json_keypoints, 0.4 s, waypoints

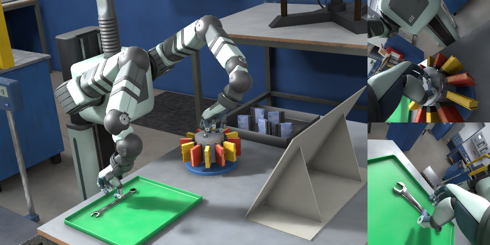R 355 -367 30, 1 1 -100, -100 4 -1, 15, tips 14 20 91, 14 59 91, 6 37 62, -8 34 55. L 461 5 101, 0 0 -100, 89 46 0, 1, tips 15 -31 89, 15 -52 91, 6 -37 54, -9 -35 48. Base. Camera 1416 -1276 784, -60 71 -37, 79 61 -9
{"right": {"points": [353.1, -367.6, 149.6, 372.4, -367.3, 29.8, 337.2, -365.9, 29.3], "thumb": [13.5, 20.0, 90.9], "index": [14.0, 58.9, 91.2], "middle": [5.6, 36.8, 62.0], "ring": [-8.2, 34.0, 55.5]}, "left": {"points": [460.8, 4.9, 221.1, 470.3, 9.5, 101.1, 451.7, -0.1, 101.1], "thumb": [14.6, -30.8, 89.3], "index": [14.9, -52.2, 91.0], "middle": [5.6, -36.5, 53.8], "ring": [-8.8, -35.0, 48.2]}, "base": [0.0, 0.0, 0.000]}

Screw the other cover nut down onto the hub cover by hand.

{"right": {"points": [353.2, -367.1, 149.6, 372.1, -367.0, 29.9, 337.4, -365.6, 29.4], "thumb": [13.6, 20.1, 90.9], "index": [14.0, 59.1, 91.0], "middle": [5.6, 36.9, 62.1], "ring": [-8.2, 34.1, 54.7]}, "left": {"points": [460.6, 3.7, 220.5, 469.8, 1.4, 100.5, 450.7, 7.5, 100.6], "thumb": [15.7, -35.0, 87.5], "index": [15.9, -46.2, 88.7], "middle": [5.6, -37.5, 53.2], "ring": [-8.8, -36.5, 46.4]}, "base": [0.1, 0.1, 0.000]}
